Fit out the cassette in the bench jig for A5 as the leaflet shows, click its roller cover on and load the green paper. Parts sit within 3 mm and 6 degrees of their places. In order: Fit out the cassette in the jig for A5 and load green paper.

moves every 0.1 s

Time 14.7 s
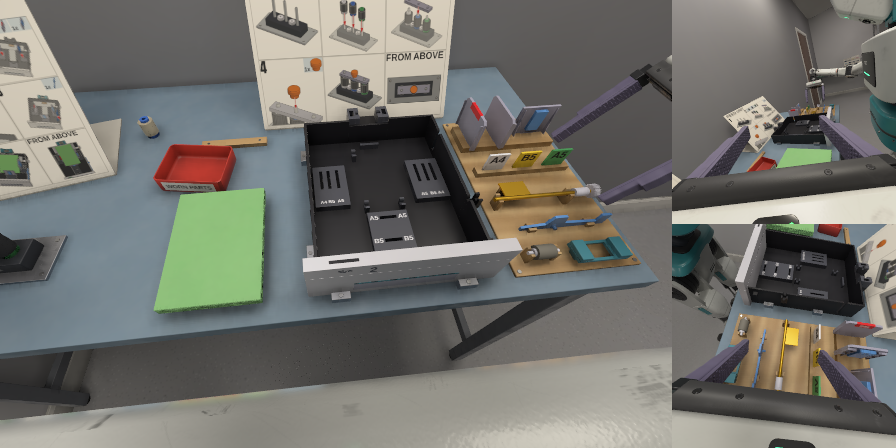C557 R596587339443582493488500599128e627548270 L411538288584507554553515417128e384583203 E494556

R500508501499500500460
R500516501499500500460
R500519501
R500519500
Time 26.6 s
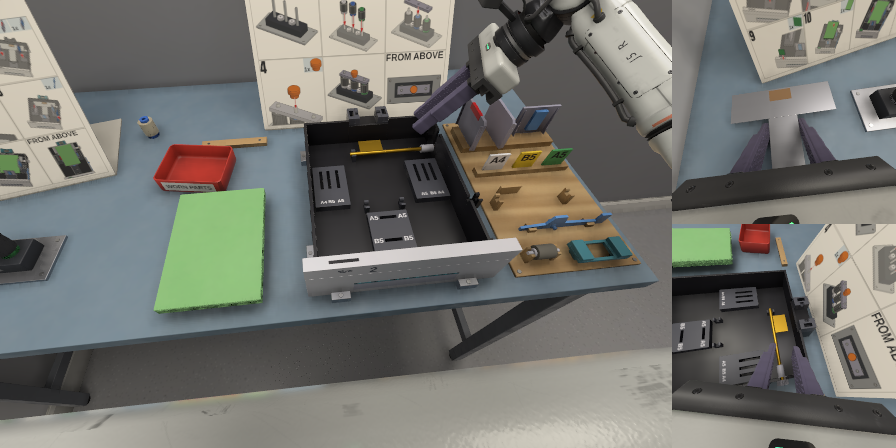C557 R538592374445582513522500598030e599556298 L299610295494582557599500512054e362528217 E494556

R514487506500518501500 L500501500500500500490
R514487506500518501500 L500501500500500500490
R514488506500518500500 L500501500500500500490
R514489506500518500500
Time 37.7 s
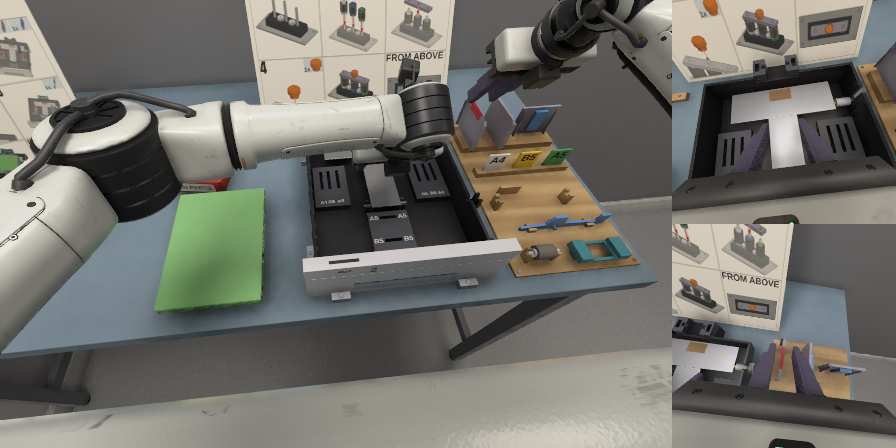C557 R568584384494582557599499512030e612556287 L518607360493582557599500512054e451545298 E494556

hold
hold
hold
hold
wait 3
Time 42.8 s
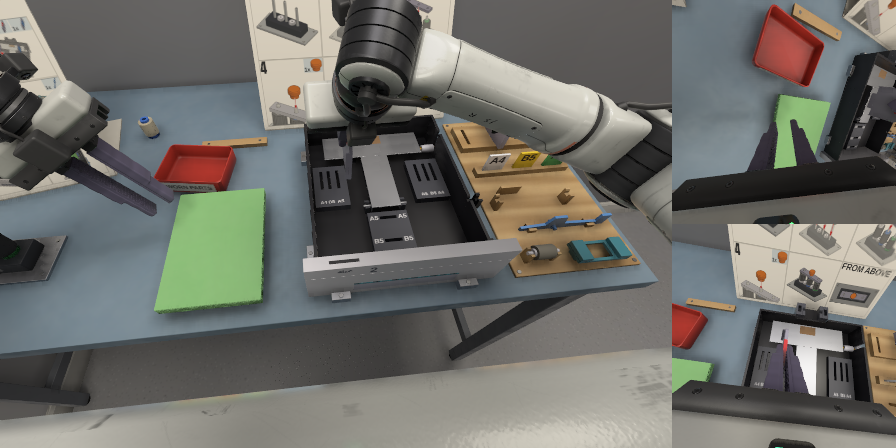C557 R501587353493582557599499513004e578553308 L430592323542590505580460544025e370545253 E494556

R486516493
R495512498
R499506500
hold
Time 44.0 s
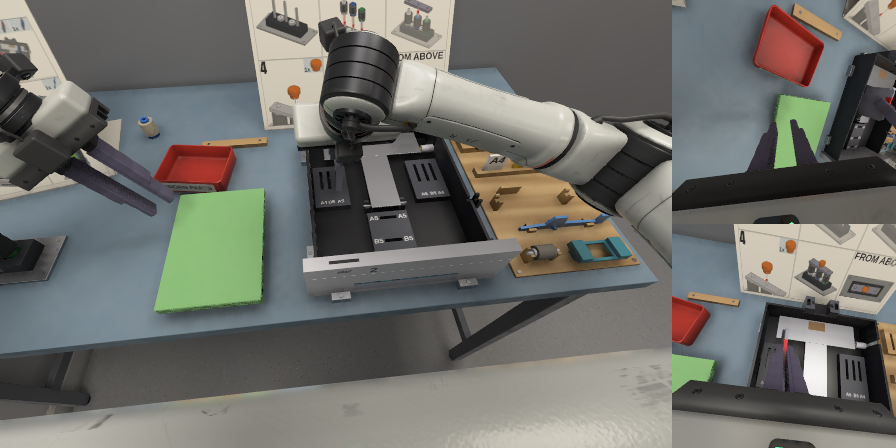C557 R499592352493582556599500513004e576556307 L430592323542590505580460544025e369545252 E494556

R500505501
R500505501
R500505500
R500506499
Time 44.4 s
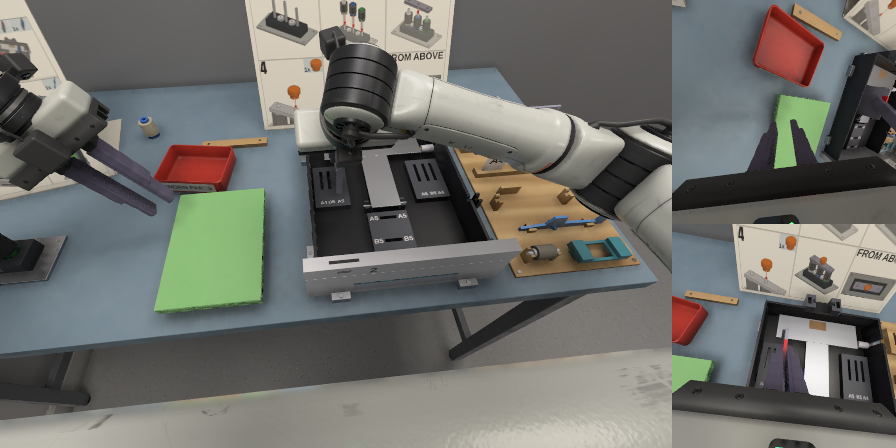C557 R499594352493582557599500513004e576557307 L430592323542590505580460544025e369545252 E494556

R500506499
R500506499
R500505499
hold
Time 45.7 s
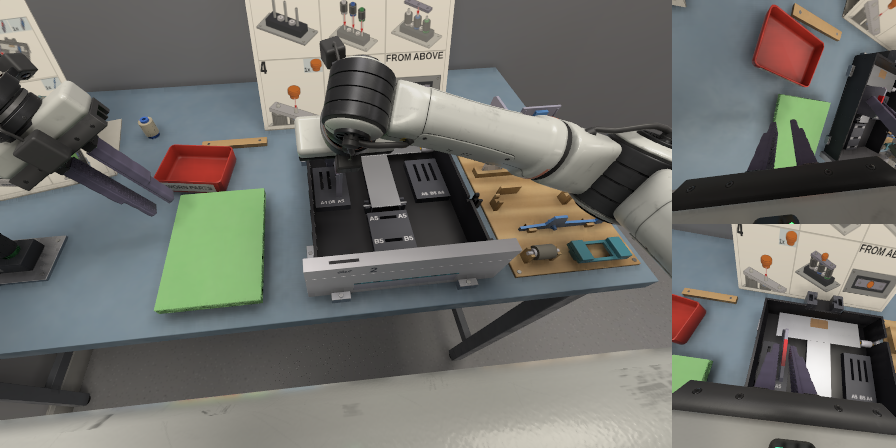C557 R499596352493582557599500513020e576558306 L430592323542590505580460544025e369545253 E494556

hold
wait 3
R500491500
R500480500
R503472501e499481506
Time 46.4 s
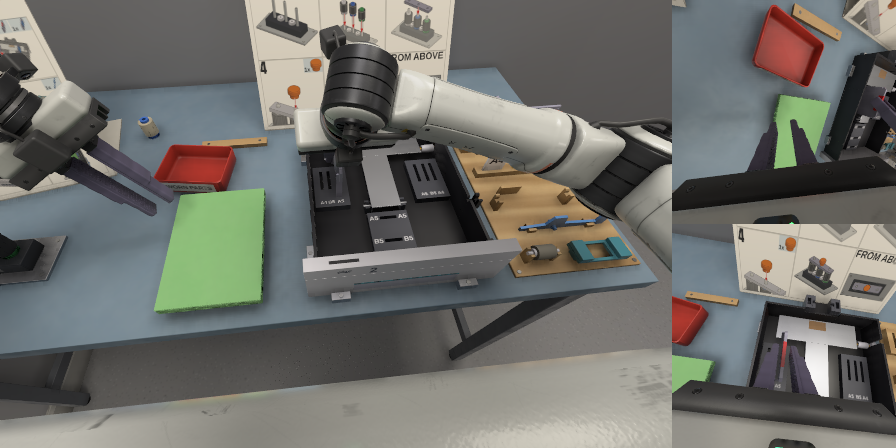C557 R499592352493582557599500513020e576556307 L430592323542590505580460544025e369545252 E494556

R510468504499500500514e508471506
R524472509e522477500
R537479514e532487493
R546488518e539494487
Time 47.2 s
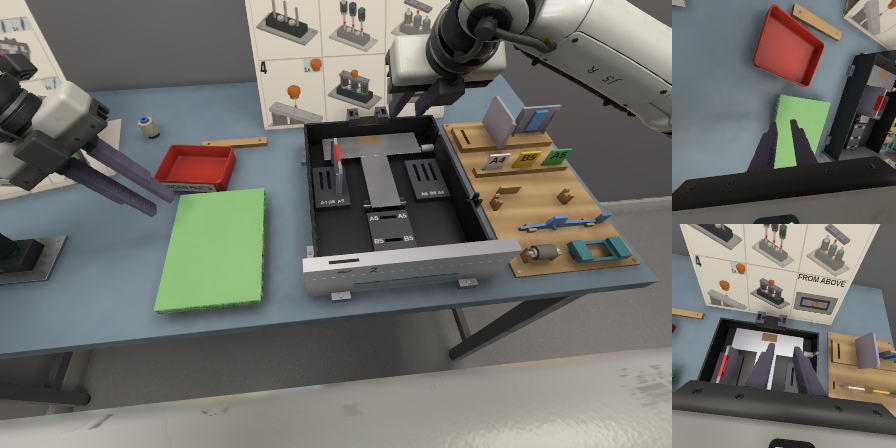C557 R531578365492582556599500513034e601546299 L430592323543590505580460544025e369545252 E494556

R551497520
R552497520501501500500
R552498519
R551499519
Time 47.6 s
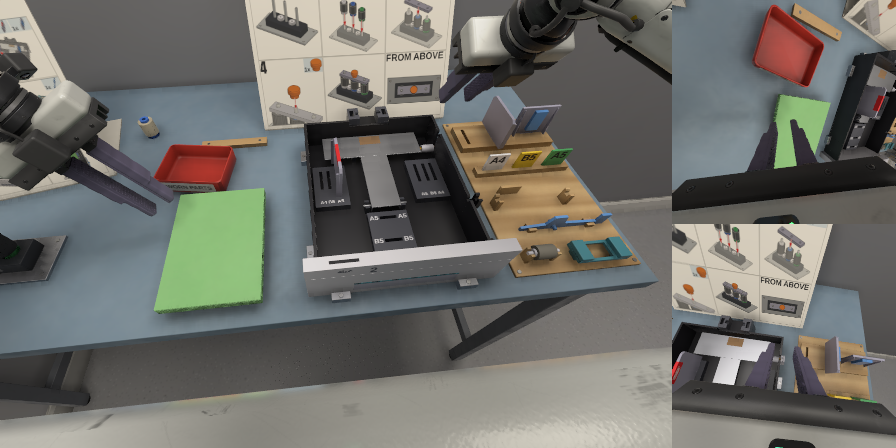C557 R550577373493582557599500512034e613544290 L430592323543590505580460544025e369545252 E494556

R550500520
R550501520
R548504518
R539509515
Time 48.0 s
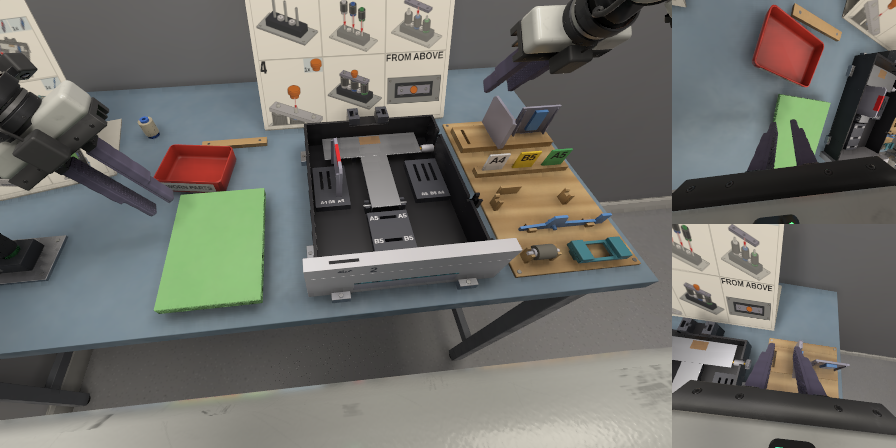C557 R575578382493582556599500512034e619543284 L430592323542590506580460544025e369545252 E494556

R528513511
R515514506
R505513501
R500509499
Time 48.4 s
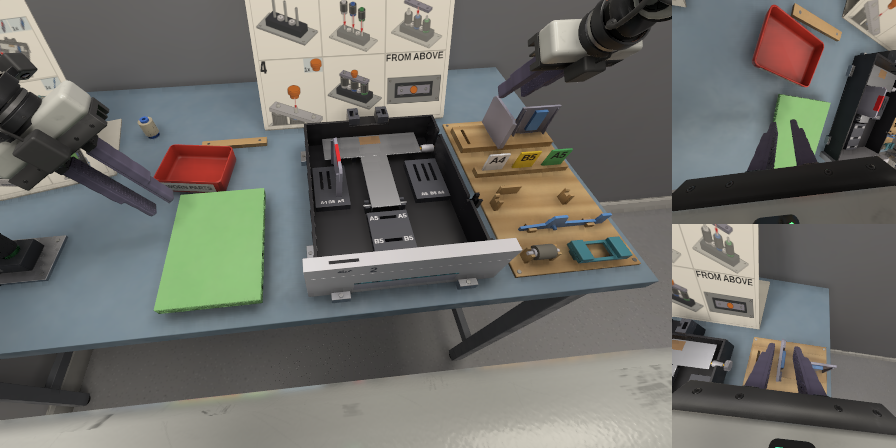C557 R583584385493582557599500512034e621545282 L430592323542590505580460544025e369545252 E494556

hold
hold
hold
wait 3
R500507500500501500500
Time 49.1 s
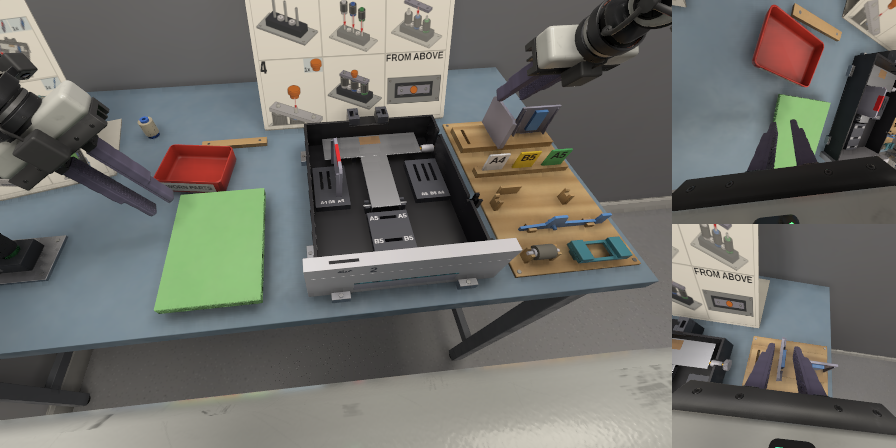C557 R583584385493582557599500512034e621545281 L430592323542590505580460544025e369545253 E494556

R500516500500502500500
R500523500
R500525500
R500521500
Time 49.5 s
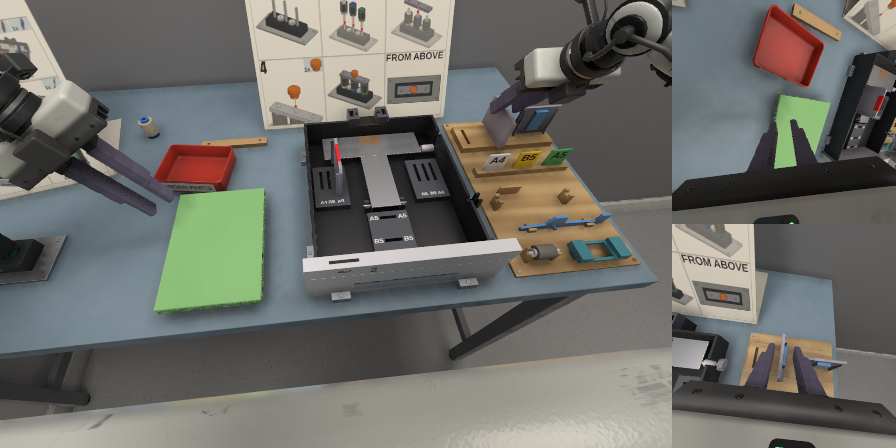C557 R583593385494582557599500510034e621548281 L430592323542590505580460544025e369545253 E494556

R500513500
R500506500
hold
hold
R500500500500500500466
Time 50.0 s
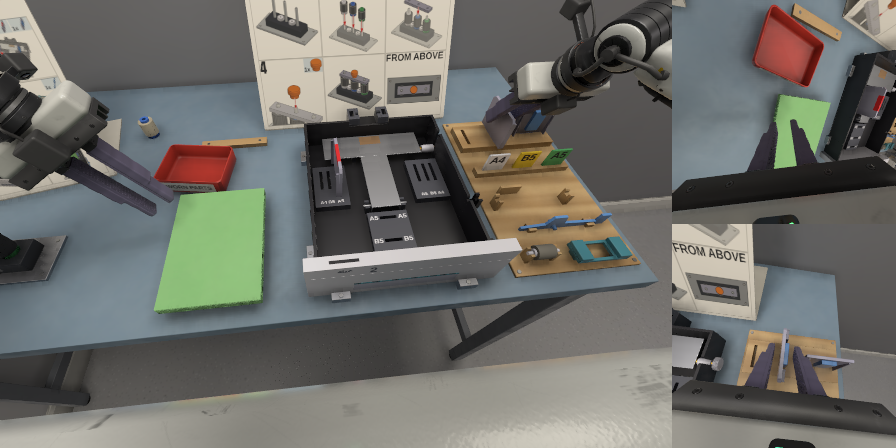C557 R583597385494582557599500510034e621549280 L430592323542590505580460544025e369545253 E494556

hold
hold
hold
hold
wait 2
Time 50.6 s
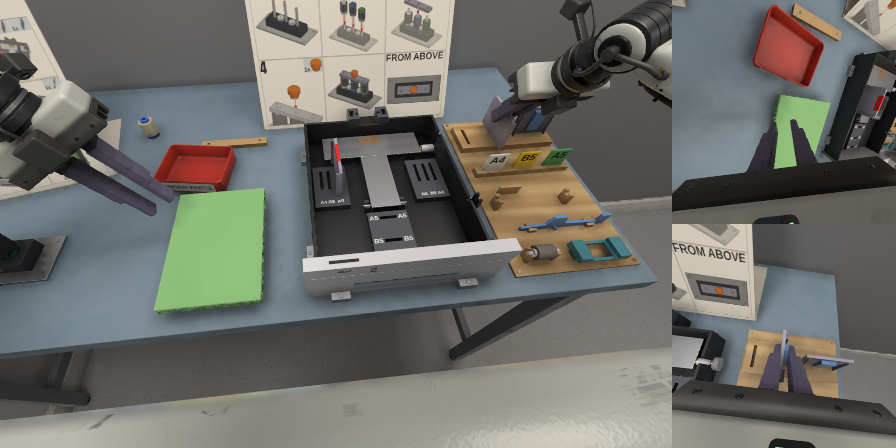C557 R583597385494582557599500510012e621549280 L430592323542590505580460544025e369545252 E494556

hold
R500491499
R498481498
R490475494e501489502
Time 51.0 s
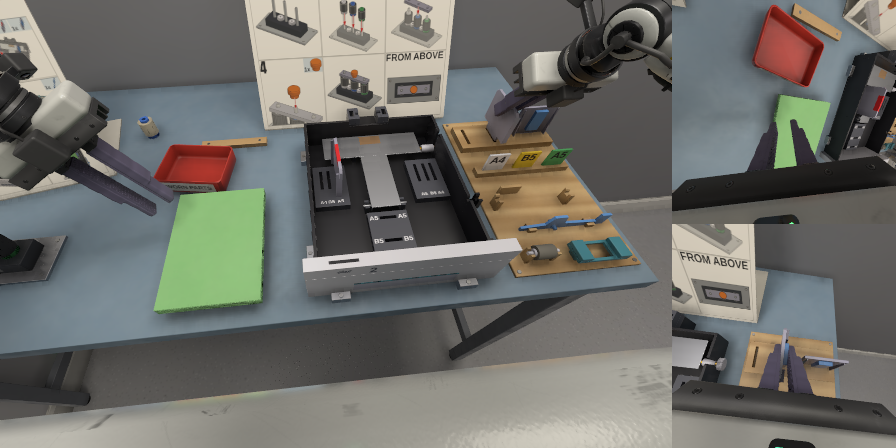C557 R582592385494582557599500510012e621548280 L430592323542590505580460544025e369545252 E494556

R479475488
R469478481
R461482476500499500500
R458485474
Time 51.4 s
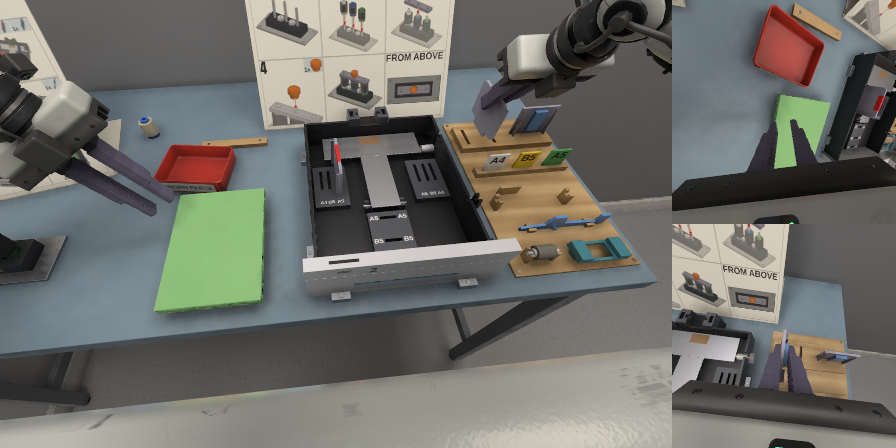C557 R568583376494582557599500511012e620545282 L430592323542590505580460544025e369545253 E494556

R457488474499499500500
R456492473
R456496473
R459504475500499500500
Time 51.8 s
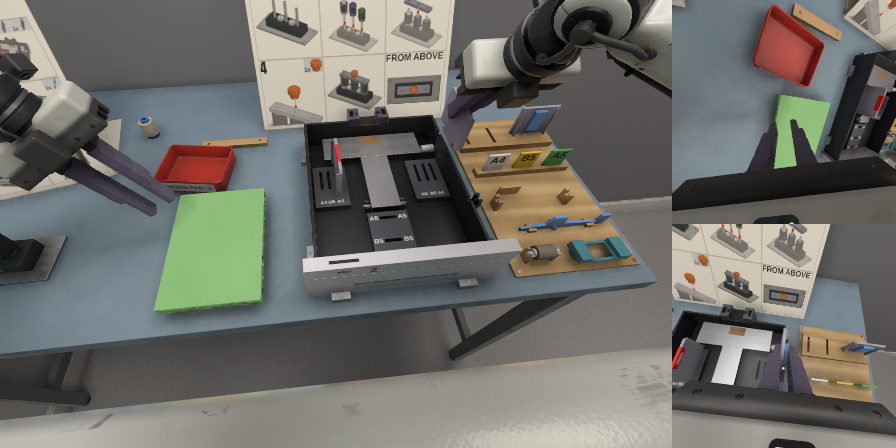C557 R551580365494582557599500511012e616545287 L430592323542590505580460544025e369545253 E494556

R464513478
R474522484
R485527491
R494523496
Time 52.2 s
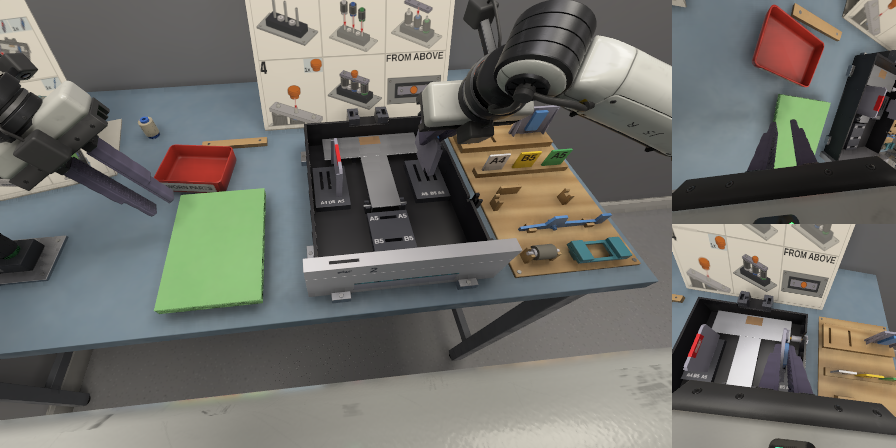C557 R539590358494582557599499512012e611550291 L430592323542590505580460544025e369545253 E494556

R498515498
R500507499
hold
R500500500
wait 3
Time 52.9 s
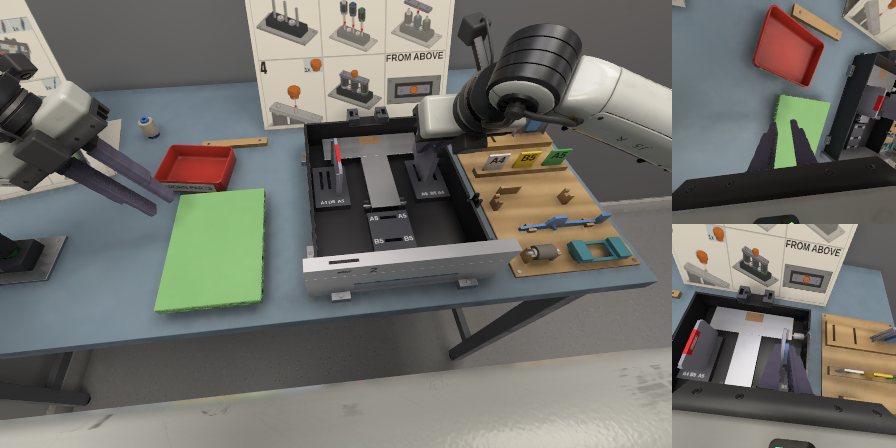C557 R539592357493582557599500512012e611552290 L430592323542590505580460544025e369545252 E494556

hold
R500501500
R500503501
R500506501
R500506500
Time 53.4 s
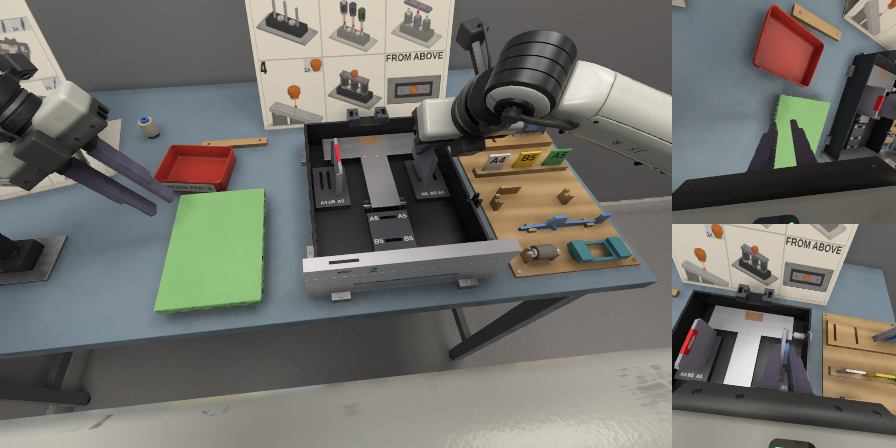C557 R539594358493582557599500512012e611552290 L430592323542590505580460544025e369545252 E494556

R500505500
R500505500
R500506500
R500506500
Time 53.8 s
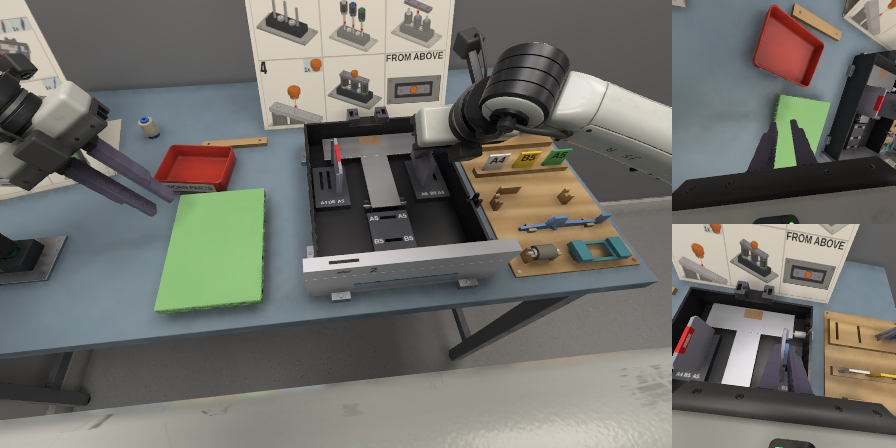C557 R539597358493582557599500512012e611553289 L430592323542590505580460544025e369545252 E494556

R500505500
R500504500
hold
hold
R500500500
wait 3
R500500500500500500516
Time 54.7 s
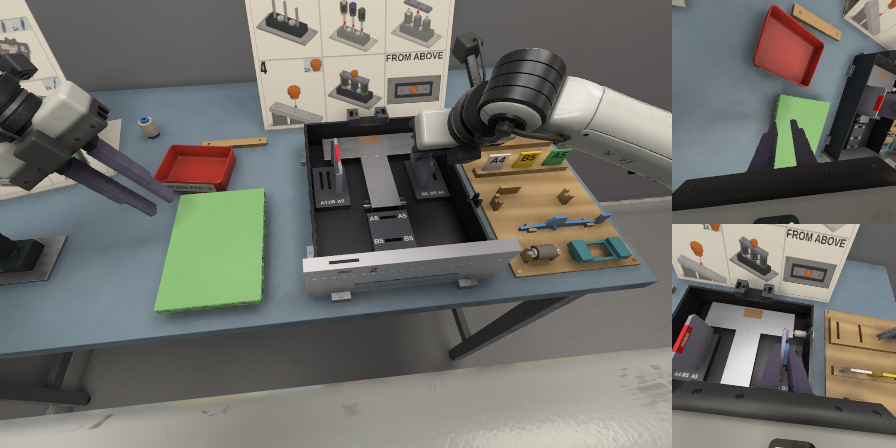C557 R539597358493582557599500512012e611554289 L430592323542590505580460544025e369545253 E494556

hold
hold
hold
hold
hold
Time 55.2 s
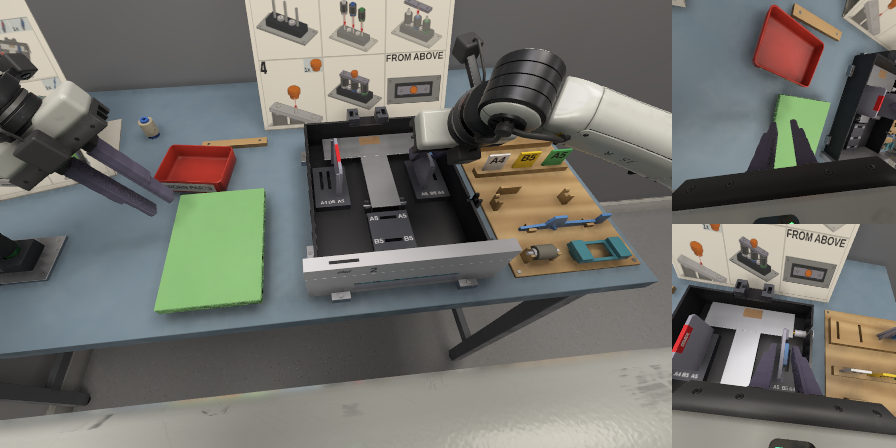C557 R539597358493582557599500512028e611554289 L430592323542590505580460544025e369545253 E494556

R500492500
R500482500
R502473501
R506469503500500500540
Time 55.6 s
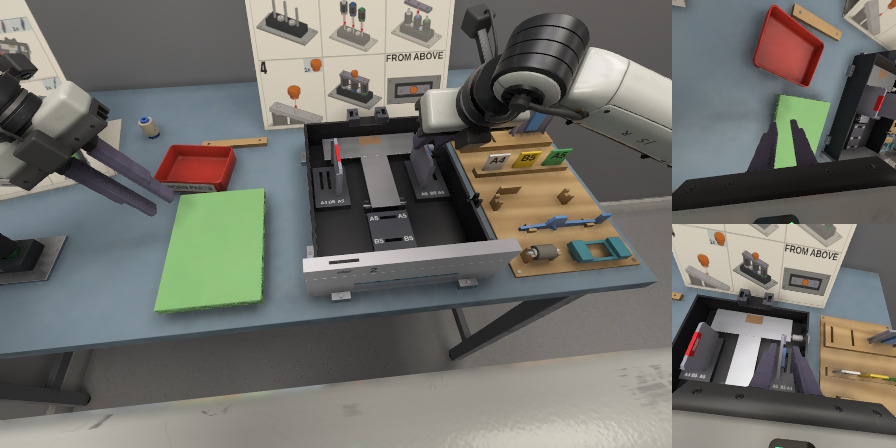C557 R539588358493582557599500512028e611551290 L430592323542590505580460544025e369545253 E494556

R517471508500500500540
R528478513499500500540
R539486518499500500540
R544492521500500500540
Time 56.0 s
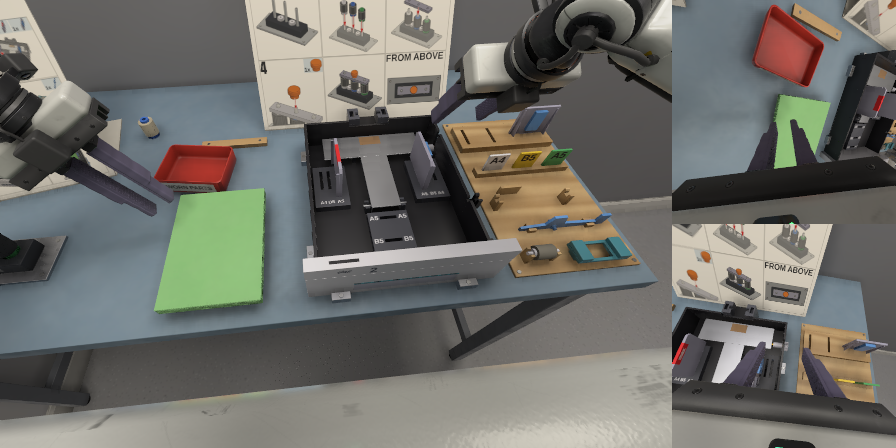C557 R553580364493582556599500512078e616546287 L430592323543590505580460544025e369545252 E494556

R547496522500500500530
R547496522
R547496522
R547496522
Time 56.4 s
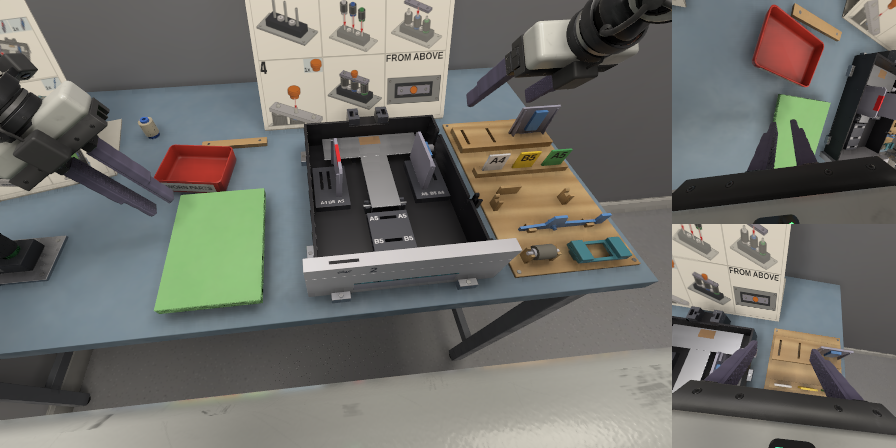C557 R574578374493583556599500513098e622544280 L430592323542590505580460544025e369545252 E494556

R547497521
R546499521501501500500
R545501521
R542504519
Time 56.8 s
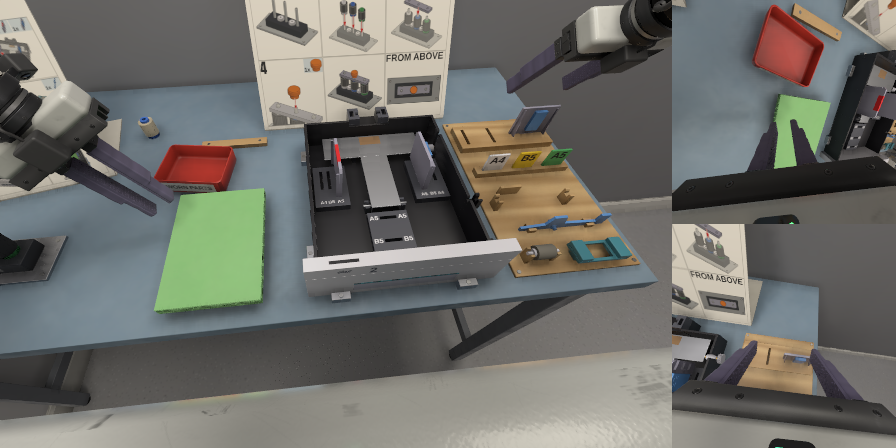C557 R594578384493582556599501512098e624543278 L430592323542590506580460544025e369545252 E494556

R533509515
R522513511
R511515505
R503513501
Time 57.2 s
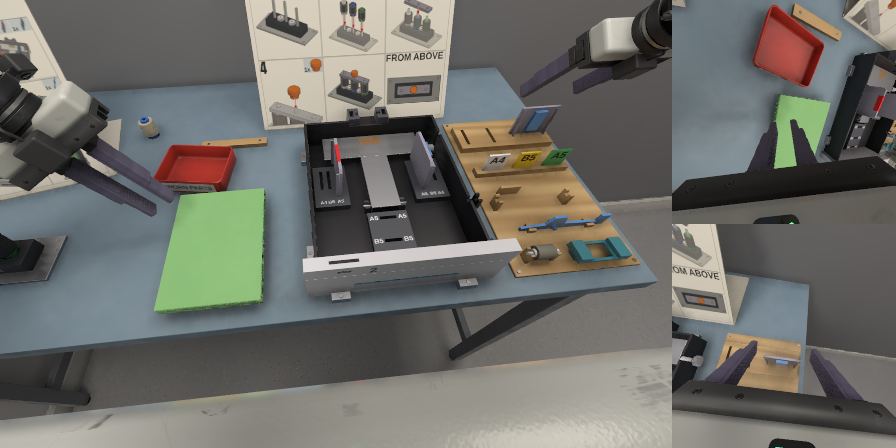C557 R602584387493582556599500512098e623544278 L430592323542590505580460544025e369545252 E494556

R500507500
hold
R500500500
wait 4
R500508499e502497498
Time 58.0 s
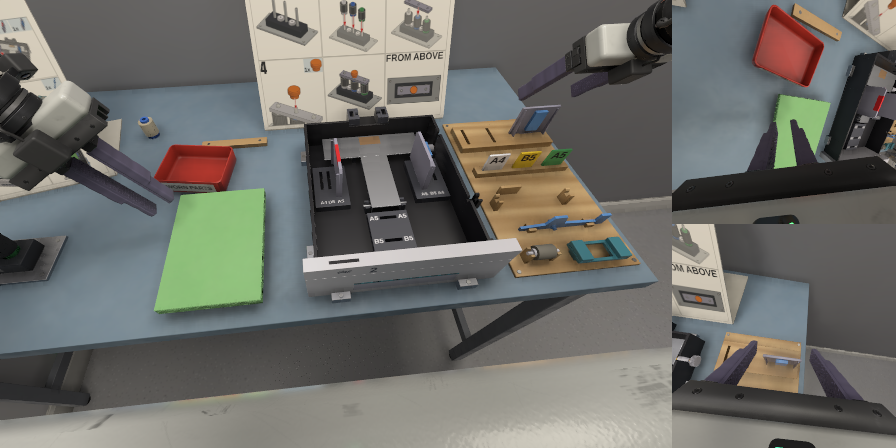C557 R602585388493582557599500512098e623545278 L430592323542590505580460544025e369545253 E494556

R500517499500501500500e502501496
R500522500
R500524500
R500519499
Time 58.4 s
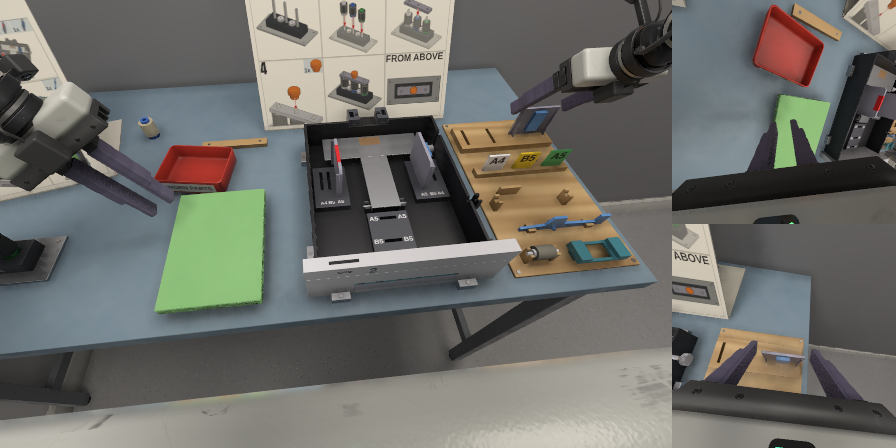C557 R602594387494582557599500511098e624546276 L430592323542590505580460544025e369545252 E494556

R500512500
hold
R500502500
hold
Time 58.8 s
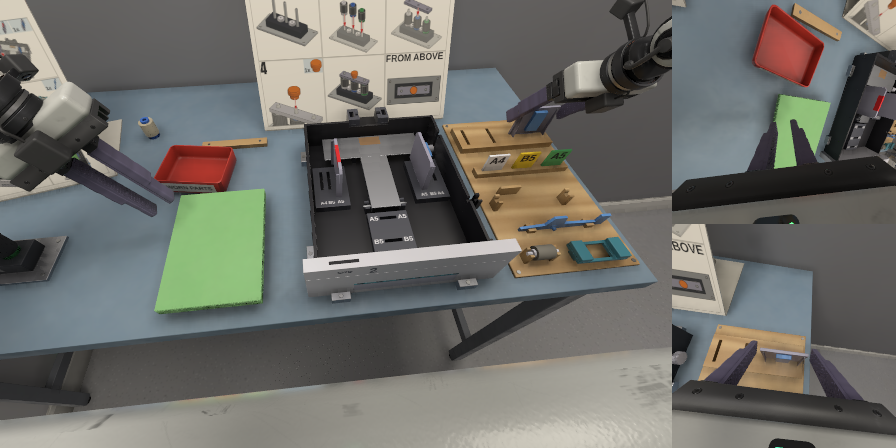C557 R602597387494582557599500511098e624547276 L430592323542590505580460544025e369545252 E494556

R500500500500500500460
R500499500500500500460
R500499500500500500460
R500500500500500500460
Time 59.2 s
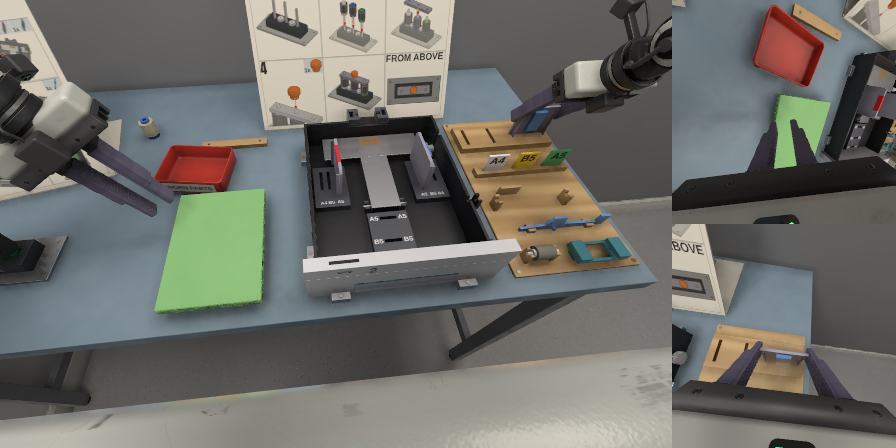C557 R602597387494582557599500511079e624547276 L430592323542590505580460544025e369545252 E494556

R500500500500500500490
R500500500500500500490
R500500500500500500490
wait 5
R499490500
R498479499
R491469494
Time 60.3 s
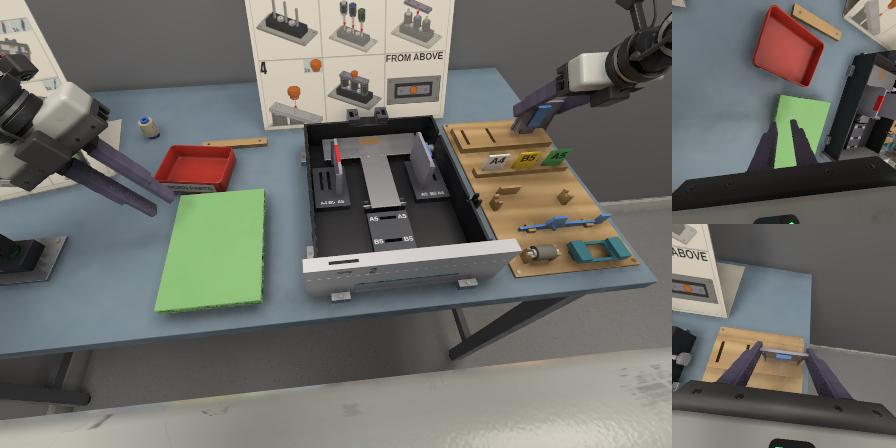C557 R601593387494582557599500511079e624546276 L430592323542590505580460544025e369545252 E494556

R483467487
R472470480
R464476475
R459482472
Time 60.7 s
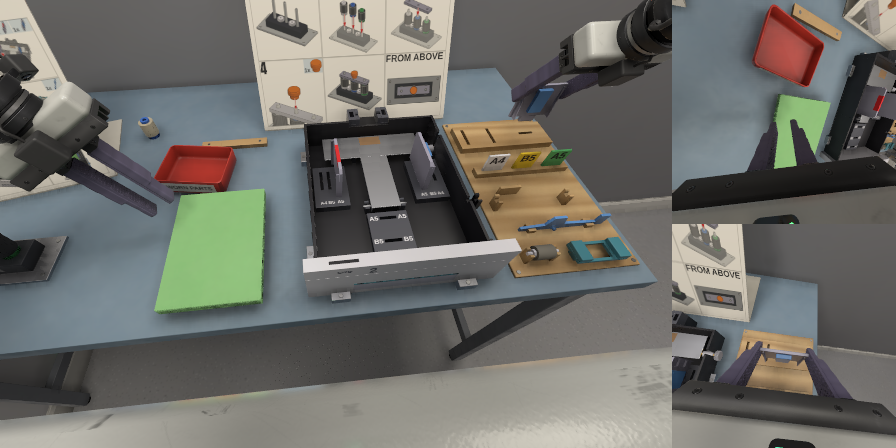C557 R592581380494582557599500511079e626543275 L430592323542590505580460544025e369545252 E494556

R458486470499499500500
R457489469
R456492469
R455494470
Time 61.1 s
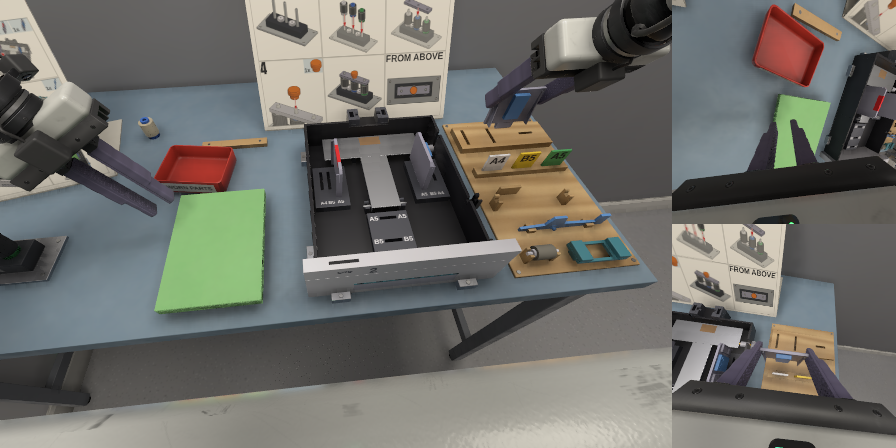C557 R571575365494582557599499511079e625542275 L430592323542590505580460544025e369545253 E494556

R455496470e491499514
R455497469
R455498469
R456500469
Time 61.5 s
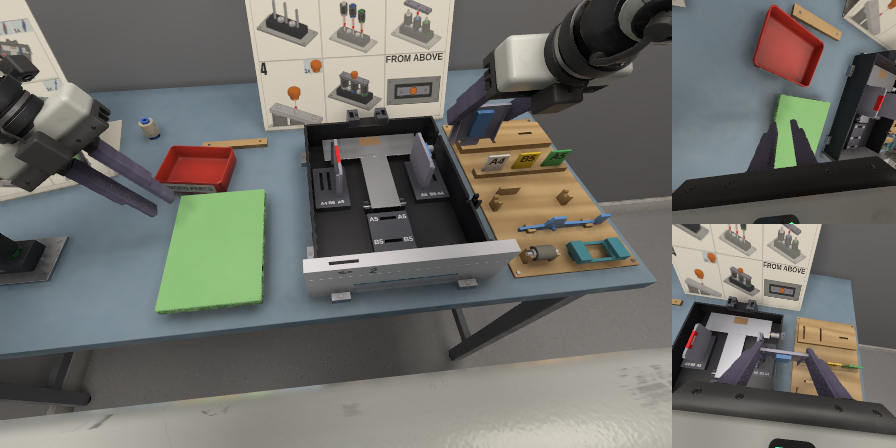C557 R552573352494582557599500511079e620543283 L430592323542590505580460544025e369545253 E494556

R456502470
R456506469
R457511470
R460518473e471507524
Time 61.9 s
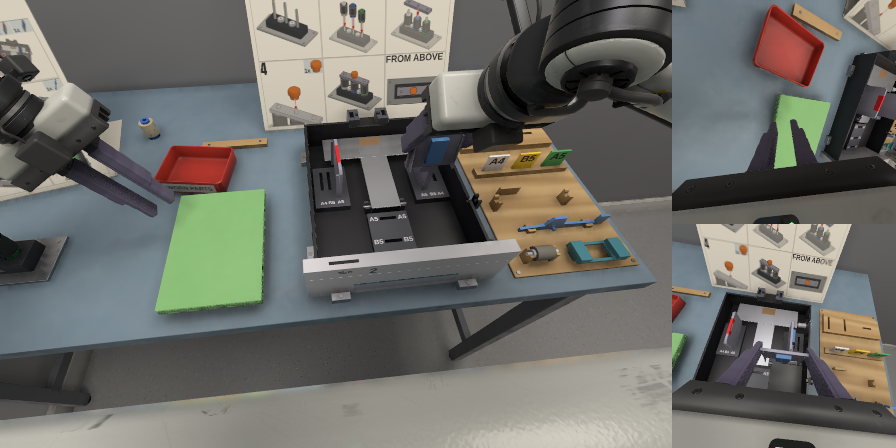C557 R533576338494582557599500511079e608546295 L430593323542590505580460544025e369545252 E494556

R465525476e474502520
R476531483e483505511
R486532490
R494526495499499501500
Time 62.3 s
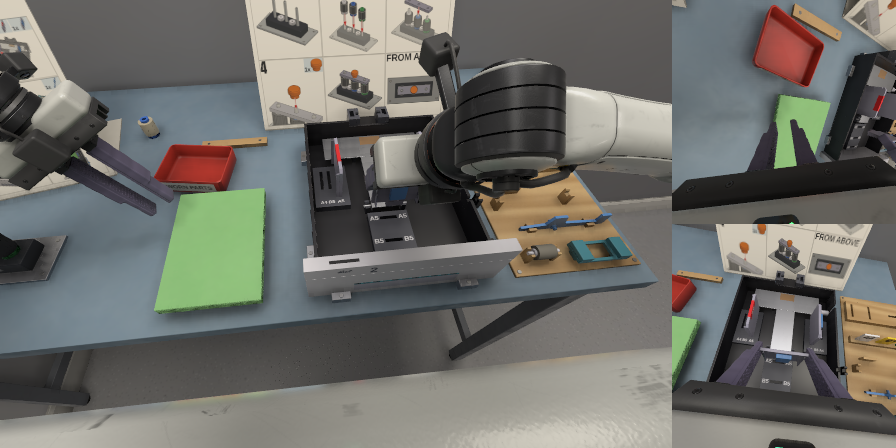C557 R522586331494582557599499511079e599549300 L430592323542590505580460544025e370545253 E494556

R498517498
R500508499
hold
hold
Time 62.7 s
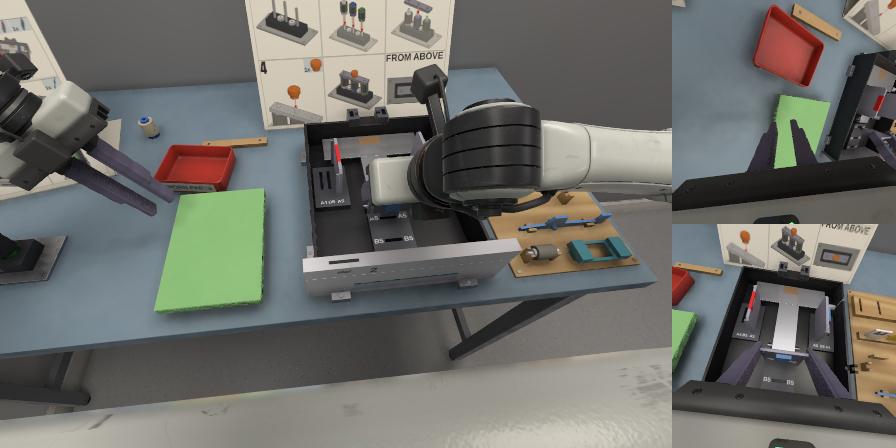C557 R521592330493582556599500512079e599551299 L430592323542590505580460544025e369545252 E494556

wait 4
R500501500
R500503500
R500505501
R500506501
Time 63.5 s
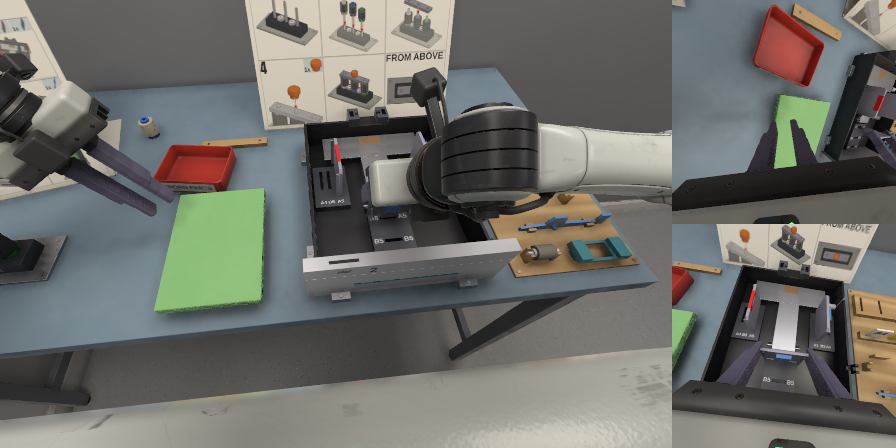C557 R521594330493582556599500512079e600552299 L430592323542590505580460544025e369545252 E494556

R500506500
R500506500
R500506500
R500505500
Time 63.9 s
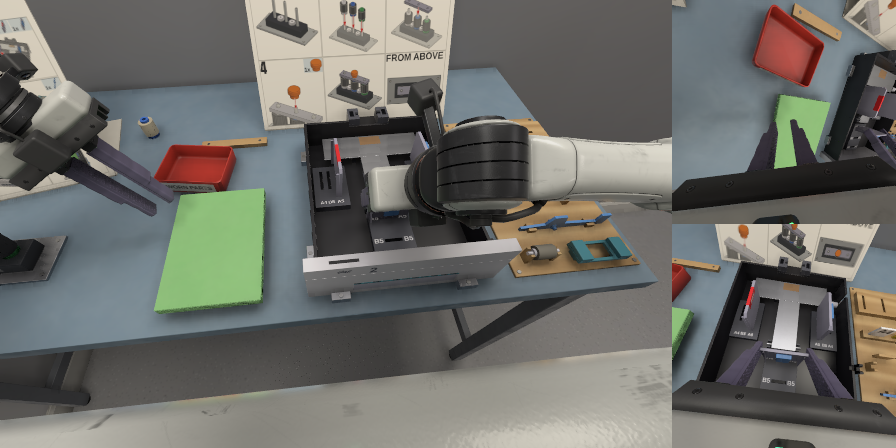C557 R521596330493582556599500512079e600553298 L430592323542590505580460544025e369545252 E494556

R500505500
hold
R500501499
hold
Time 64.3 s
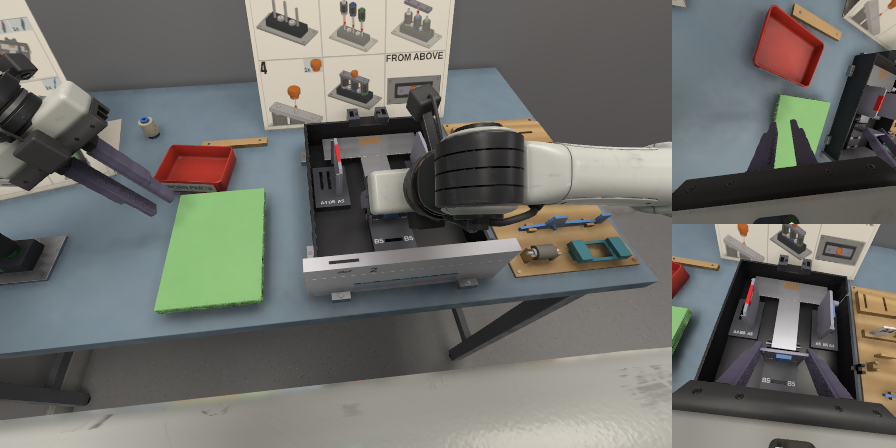C557 R521597330493582557599500512079e600554298 L430592323542590505580460544025e369545253 E494556

hold
R500502500500500500517
hold
hold
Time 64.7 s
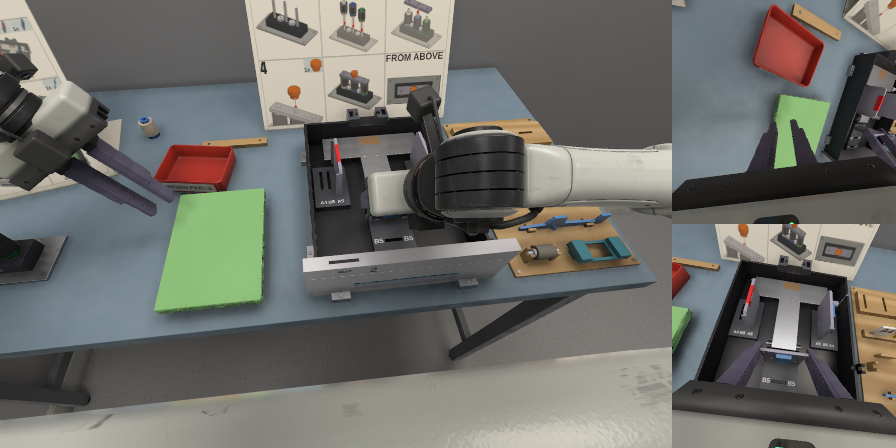C557 R521597330493582557599500512079e600554298 L430592323542590505580460544025e369545253 E494556

hold
hold
hold
R500499500
hold
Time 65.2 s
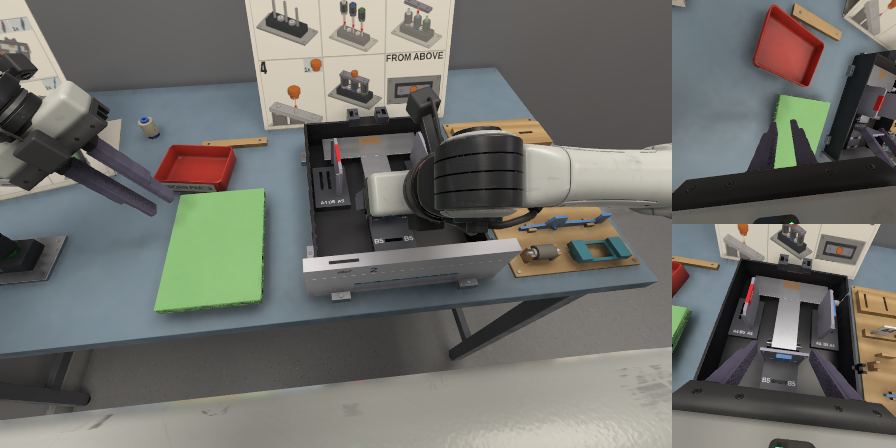C557 R521598330493582557599500512096e600554298 L430592323542590505580460544025e369545253 E494556

hold
R500489500
R501476500500499500500
R504466500500496499500
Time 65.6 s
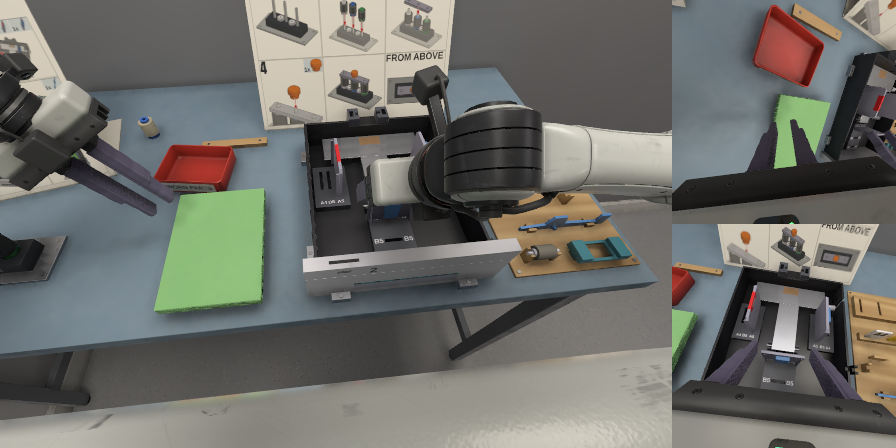C557 R522591330492582557599500514096e600552299 L430592323542590505580460544025e369545252 E494556

R510462500499492498460
R516467499499488498460
R521475498500484498460
R523484497500482497500
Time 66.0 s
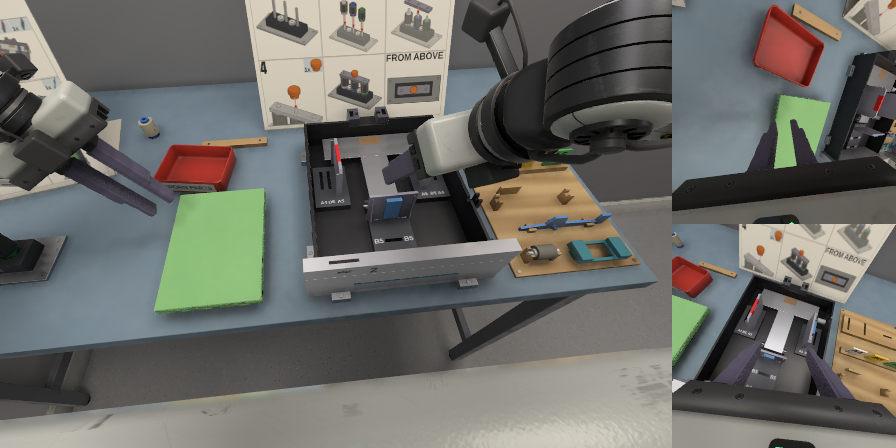C557 R529578329484583554594497533072e610543293 L430592323543590505580460544025e369545252 E494556

R524491497500482497461
R524497497500481497500
R524501495500481497500
R524503494501481498500
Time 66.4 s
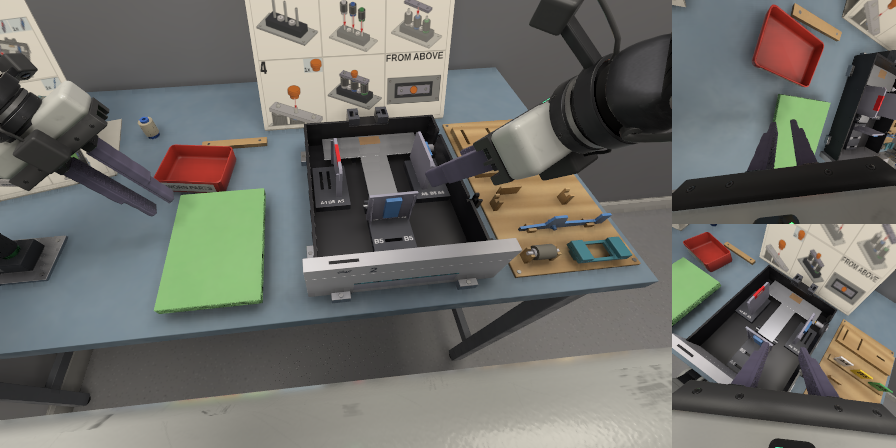C557 R540577327473584548581493559050e626539275 L430592323543590505580460544025e369545252 E494556

R524503494501481498500
R525503494501482497500
R525504493501482497500
R525504491502481497500
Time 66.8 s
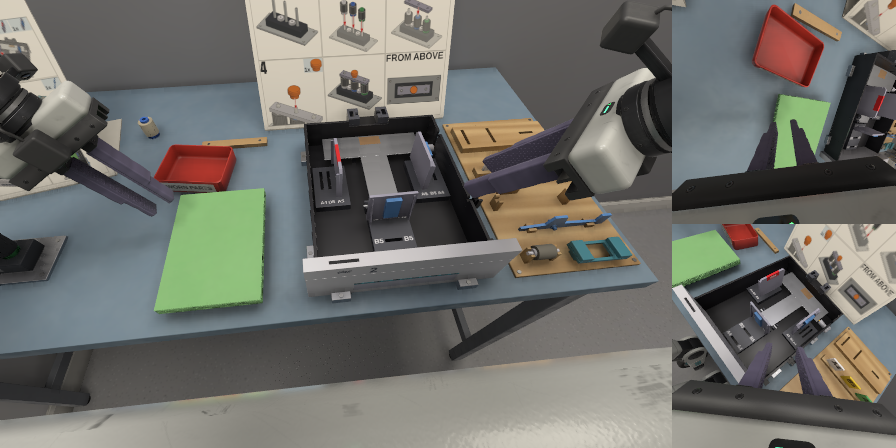C557 R551578325464584540561489578044e635534255 L430592323543590505580460544025e369545252 E494556

R525503491502481497500
R525504490502481498500
R525505489502481498500
R525506488502481497500
